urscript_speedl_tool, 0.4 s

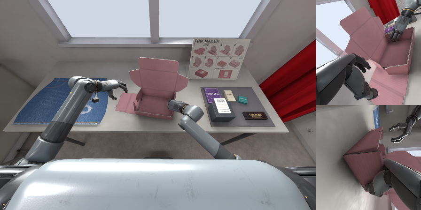R 113 628 389, 16 72 67, -96 -3 27, 4, tips 13 39 122, 25 58 123, 6 61 124, -14 62 121. L -238 530 407, 14 98 11, -73 18 -66, 62, tips 17 -8 123, 27 -86 125, 6 -86 125, -16 -86 121. Base. Camera 668, 0 85 52, 100 0 0

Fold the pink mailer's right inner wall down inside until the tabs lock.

speedl(in_tool([0.004, 0.000, 0.002, 0.00, 0.00, 0.00]), a=5) # right
rq_move(253) # right
set_thumb([0.000, 0.000, 0.000]) # right
set_index([0.000, 0.000, 0.000]) # right
set_middle([0.000, 0.000, 0.000]) # right
set_ring([0.000, 0.000, 0.000]) # right
speedl(in_tool([0.000, 0.000, 0.000, 0.00, 0.00, 0.00]), a=5) # left
rq_move(90) # left
set_thumb([0.000, 0.000, 0.000]) # left
set_index([0.000, 0.000, 0.000]) # left
set_middle([0.000, 0.000, 0.000]) # left
set_ring([0.000, 0.000, 0.000]) # left
set_base([0.000, 0.000, -0.002])
